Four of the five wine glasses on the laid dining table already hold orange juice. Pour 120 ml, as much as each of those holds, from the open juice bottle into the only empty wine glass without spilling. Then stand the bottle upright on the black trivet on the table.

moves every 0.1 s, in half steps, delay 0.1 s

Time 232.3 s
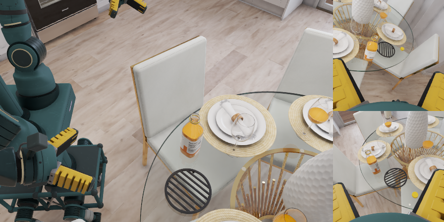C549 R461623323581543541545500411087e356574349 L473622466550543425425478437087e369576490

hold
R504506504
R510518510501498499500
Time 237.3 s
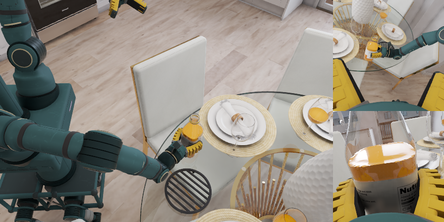C549 R530718400567500574574500433063e462645340 L473622466550543425425478437087e369576490

R500502500500500500490
R500502500500500500490
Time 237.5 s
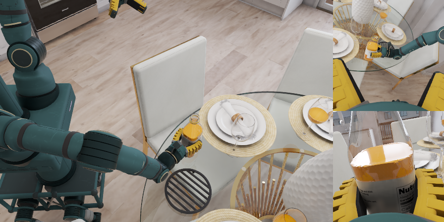C549 R530718400567500574574500433060e462645340 L473622465550543425425478437087e369576490

R500502500500500500490
R500502500500500500490
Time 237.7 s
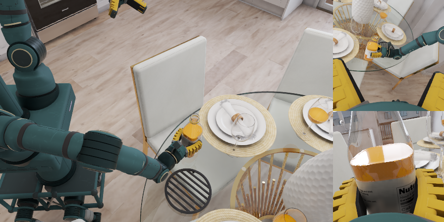C549 R530718400567500574574500433061e462645340 L473622465550543425425478437087e369576490

hold
R500502500500500500490
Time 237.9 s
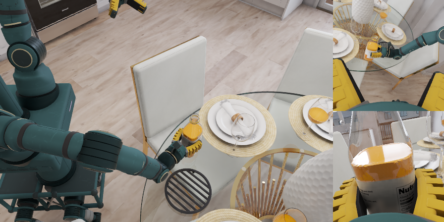C549 R530718400567500574574500433060e462645340 L473622465550543425425478437087e369576490

R500502500500500500490
R500502500500500500490
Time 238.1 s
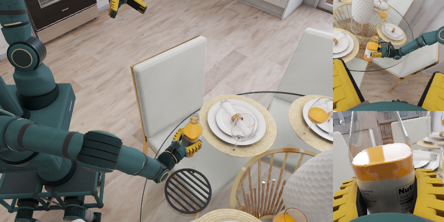C549 R530718400567500574574500433059e462645340 L473622465550543425425478437087e369576490

hold
hold
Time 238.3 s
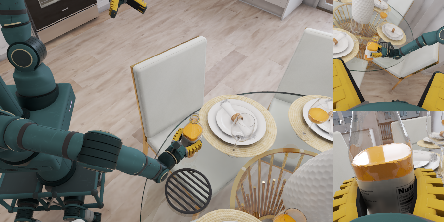C549 R530718400567500574574500433059e462645340 L473622465550543425425478437087e369576490

R500490500
R500478503
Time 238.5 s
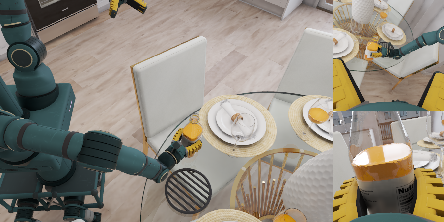C549 R530718400567500574574500433059e462645340 L473622465550543425425478437087e369576490

R503458506503500503500
R506442511507500507500
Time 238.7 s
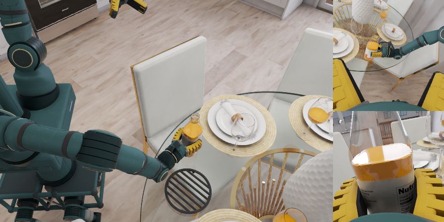C549 R530715401567501574574501433059e462642340 L473622465550543425425478437087e369576490

R513432518514500514500
R518432524518500519500
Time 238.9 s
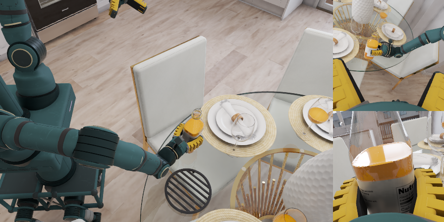C549 R531708402567501574574508433059e460637340 L473622465550543425425478437087e369576490

R522436531522500523500
R524444536524500524500
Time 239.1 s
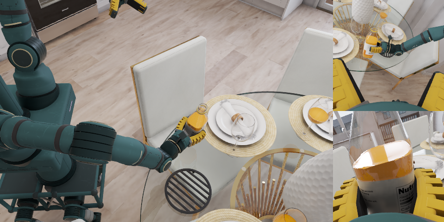C549 R534702405567501574573519434059e460634340 L473622465550543425425478437087e369576490

R525450537525500526500
R527458536525500526500
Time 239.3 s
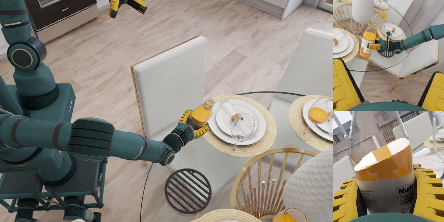C549 R536698408567500574571529436059e459633341 L473622465550543425425478437087e369576490

R528464537525500526500
R527472536524500527500
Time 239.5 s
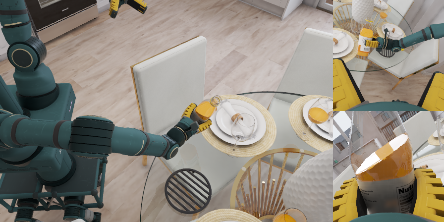C549 R539693413567500575567544440059e460632343 L473622465550543425425478437087e369576490

R527478533524500527500
R527480530525500528500
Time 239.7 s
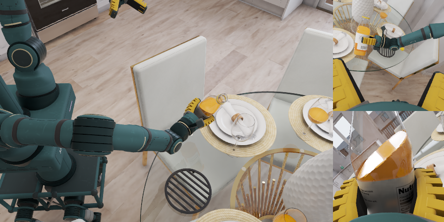C549 R542691417567500575562556445059e460633344 L473622466550543425425478437087e369576490

R525484526524500527500
R524488521524502527500
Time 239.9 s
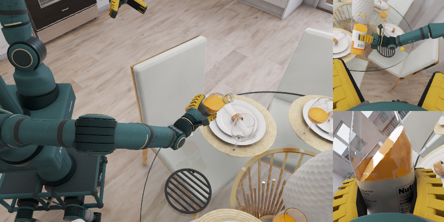C549 R545690420567500575556566450059e461634345 L473622466550543425425478437087e369576490

R521494519527502527500
R518498513525500526500
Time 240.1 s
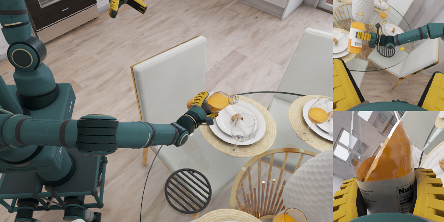C549 R547689421567500574550573454059e462635346 L473622466550543425425478437087e369576490

R516500507522500526500
R514502503520500523500
